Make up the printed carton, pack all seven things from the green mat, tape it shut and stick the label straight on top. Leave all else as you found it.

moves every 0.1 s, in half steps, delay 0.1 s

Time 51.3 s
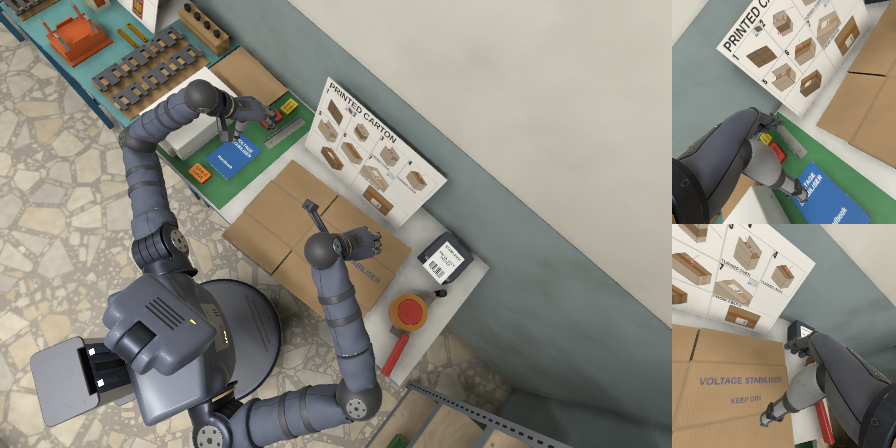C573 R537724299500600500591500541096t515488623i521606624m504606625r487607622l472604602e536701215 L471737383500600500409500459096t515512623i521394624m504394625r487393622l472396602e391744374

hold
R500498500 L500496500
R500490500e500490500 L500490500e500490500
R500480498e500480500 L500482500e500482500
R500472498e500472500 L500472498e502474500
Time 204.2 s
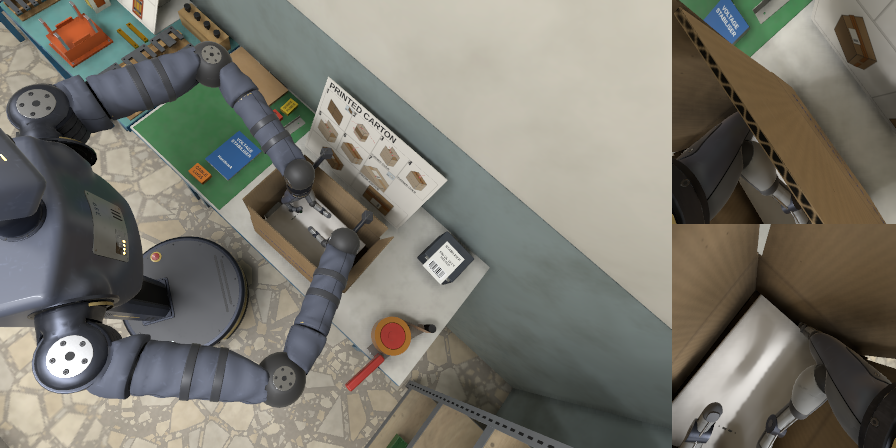C573 R522754303452578540557563448096t515464606i521645595m501646608r481640602l469625583e496684225 L514754332548578460558437448096t515536606i528361602m504357610r485362604l483467573e452678390

R481506525506492501500 L505500479492494499500m495512508
R487506520504494499500 L502502484494494501500
R490506516504494497500m502488508 L498504486496494503500m496510506
R493506511504494497500m501489507 L495504491496496503500m496509505
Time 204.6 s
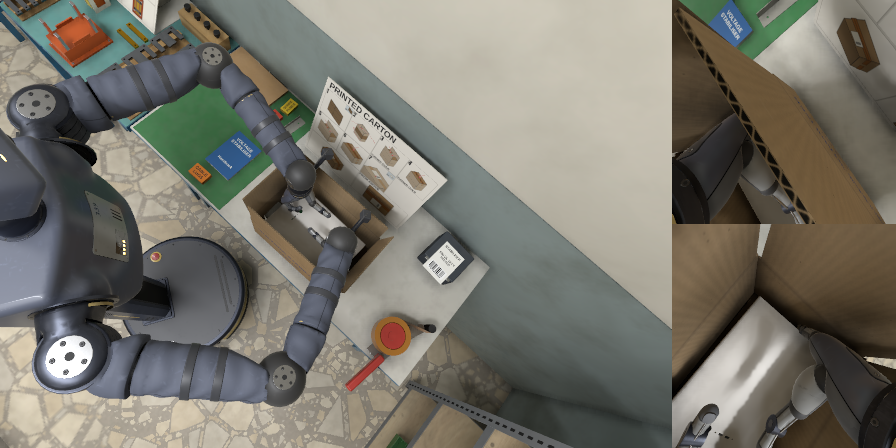C573 R523755302454581537560559446096t515464606i521641600m501641613r482635607l469625583e496683226 L513755333546581463561441446096t515536606i527366607m503363615r484367608l483467573e453678388

R497502507502494498500 L491500495497496505500r497510506
R499496504501496496500m501491506 L490494499499494504500i497506505r497508505
R498480502i502499501m501493504 L490478499i498503502r498505503
R498462502504496499500i501501499m501495503r501494504 L490460497496496501500
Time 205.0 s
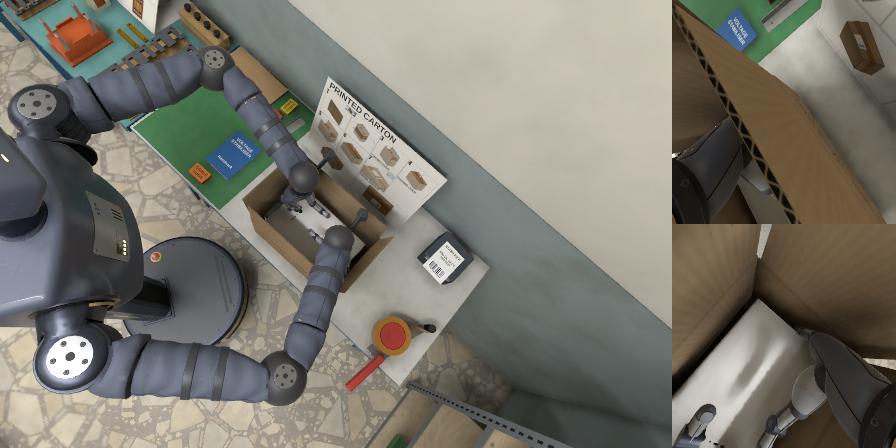C573 R524755301457583535563555445096t515464606i524637604m501636617r482631611l469624585e496682225 L512756334542584465563445446096t515536606i526370610m502367619r482371611l483467573e453678388

R500440502i500503497 L492438499i499503503
R500426502504498499500m502494503r500494504 L492428499498498498500m499502500
R500418500505498503500i502500500m502494503 L492420501497498496500m499504501
R503410495505500505500i502500500m501492504r500493504e501460490 L491412505495498497500i500505503m499504501r499505503
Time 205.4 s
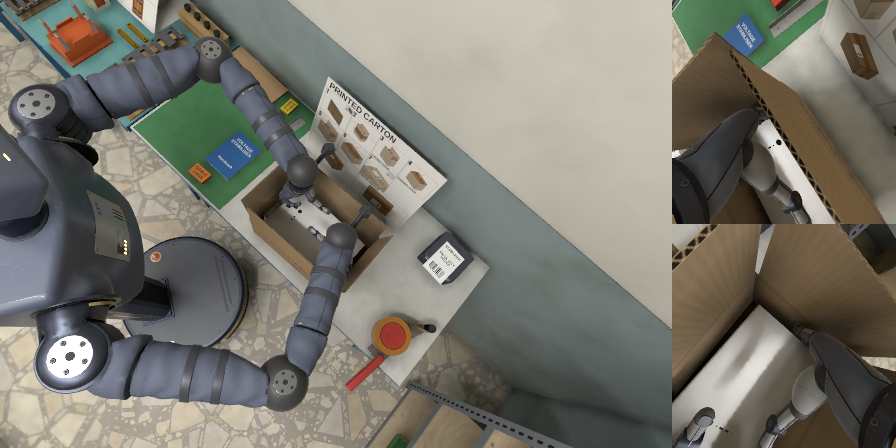C573 R524744302456582537563557448096t515464606i525639603m502633618r482626614l469624584e496677223 L511743334545582464563442447096t515536606i525373613m499369619r481374613l483467573e451671391

R505406493505500509500m499498501e501456490 L493406507493500493500
R507400495508500511500e499458492 L495400507491500491500e486478518
R507398495508500511500e499462494 L495396505490500489500e472458528
R507392495510498513500e498460498 L493394505490500487500e469442527
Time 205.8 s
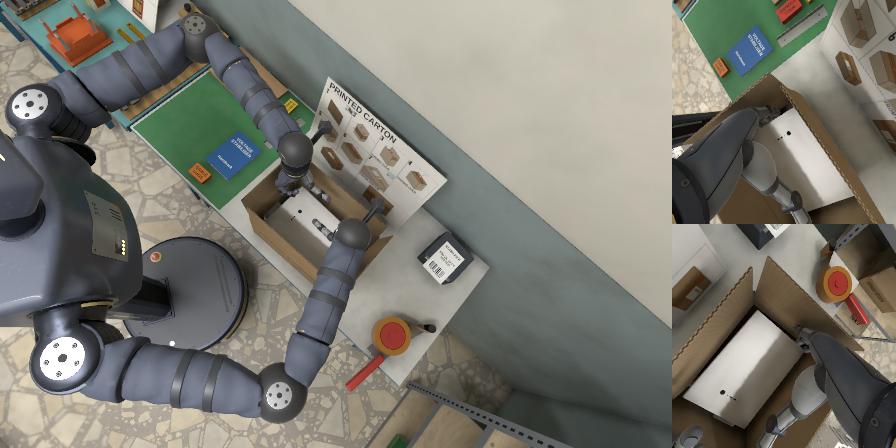C573 R524725301452578540560563450096t515464606i526638603m502629620r482621617l469625583e496670222 L510725335548578460560437450096t515536606i525377615m499371619r480378615l483467573e448665396

R505392493510498513500 L491392505490500487500
R503398493510500511500 L491398505490500489500
R506416497507500509500 L495416505493500491500
R506442499505500507500 L498442502495500495500
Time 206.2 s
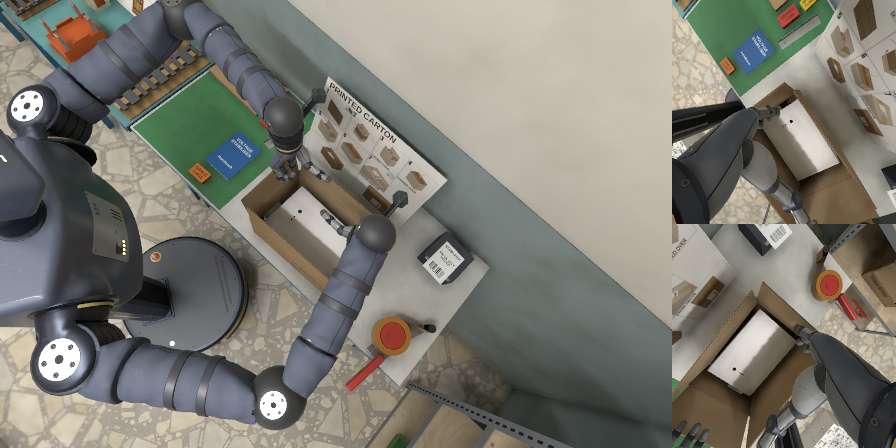C573 R526699300445569546554572456096t515464606i526638603m501629620r482621617l469625583e495660222 L508699336556569454553428456096t515536606i525377616m499371619r480378615l483467573e440653401

R504470499 L500470502
L502492502498500500500
hold
hold
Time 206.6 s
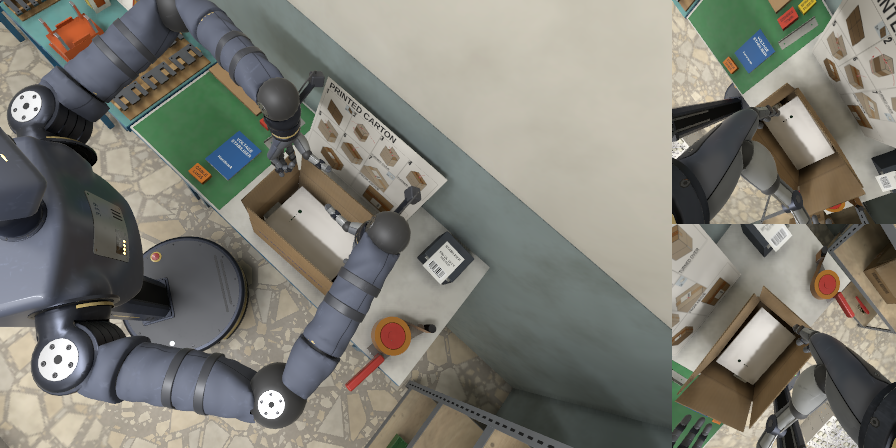C573 R526693300443567547552574457096t515464606i526638603m501629620r482621617l469625583e495659223 L508693336557567453552426458096t515536606i525377616m499371619r480378615l483467573e440652402

L498500500
hold
R500498498510496501500t500506506i495472519m503469505r505478505l502494508 L500498502492502497500t500493506i496518509m505530506r508519507l496488527
R499496496526488498500t500512510i495462523m503465506r505474505l503490511 L505494507473504494500t500488510i496522510m505533506r508522507l491456538
